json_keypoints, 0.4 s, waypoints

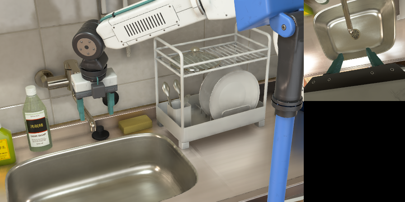R 594 508 1062, 18 2 -98, 9 -100 0, 70. Camera -464 638 1607, 87 -24 -44, -28 -96 -4
{"arm": {"points": [572.4, 506.4, 1180.4, 589.3, 552.8, 1062.3, 597.7, 463.6, 1062.4]}}

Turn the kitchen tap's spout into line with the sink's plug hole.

{"arm": {"points": [556.5, 504.6, 1185.6, 572.7, 550.8, 1067.2, 581.3, 461.6, 1067.5]}}
